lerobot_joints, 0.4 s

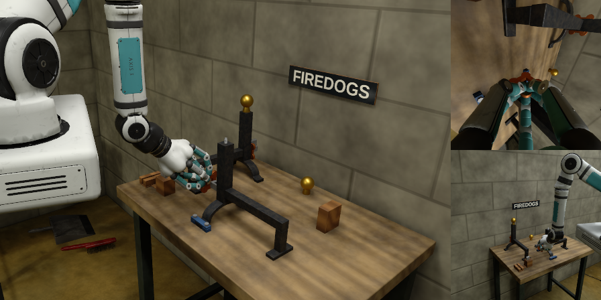R joints -53 50 129 47 -46 41, 450 292 99, 73 7 -68, 57 -62 54, 8, tips 0 -9 145, 9 -3 146, 10 13 146, -6 8 147, -16 -5 146. Torso joints 791. Base. Camera 141 -630 582, 35 86 -38, 93 -36 3
{"j1.pos": -52.6, "j2.pos": 49.9, "j3.pos": 129.1, "j4.pos": 47.4, "j5.pos": -46.2, "j6.pos": 41.4, "grip.pos": 5, "thumb_x.pos": 0.0, "thumb_y.pos": -9.5, "thumb_z.pos": 145.4, "index_x.pos": 8.8, "index_y.pos": -2.9, "index_z.pos": 145.9, "middle_x.pos": 9.6, "middle_y.pos": 12.9, "middle_z.pos": 145.7, "ring_x.pos": -6.4, "ring_y.pos": 8.1, "ring_z.pos": 146.8, "little_x.pos": -15.5, "little_y.pos": -5.5, "little_z.pos": 146.1, "t1.pos": 790.9, "forward.pos": 0.0, "left.pos": 0.0, "turn_left.pos": 0.0}

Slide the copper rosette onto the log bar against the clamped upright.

{"j1.pos": -51.9, "j2.pos": 49.4, "j3.pos": 129.5, "j4.pos": 47.9, "j5.pos": -45.7, "j6.pos": 40.4, "grip.pos": 14, "thumb_x.pos": 0.0, "thumb_y.pos": 13.2, "thumb_z.pos": 128.5, "index_x.pos": -21.2, "index_y.pos": 8.1, "index_z.pos": 118.9, "middle_x.pos": -11.4, "middle_y.pos": -13.2, "middle_z.pos": 119.7, "ring_x.pos": 15.6, "ring_y.pos": -21.0, "ring_z.pos": 114.8, "little_x.pos": 16.5, "little_y.pos": 8.4, "little_z.pos": 120.1, "t1.pos": 790.9, "forward.pos": 0.0, "left.pos": 0.0, "turn_left.pos": 0.0}
